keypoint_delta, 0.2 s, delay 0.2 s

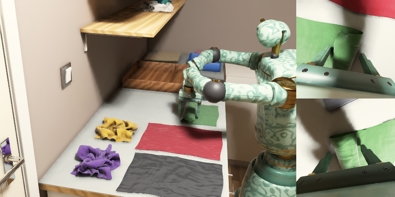R 265 708 1632, 0 100 0, 97 0 -24, 82. L 231 711 1487, 1 100 0, -97 1 23, 82. Base. Camera 740, 1 39 92, 100 -3 0

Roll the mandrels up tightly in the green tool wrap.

R500514500500500501500500501 L501514500499499501499499501 B500500500
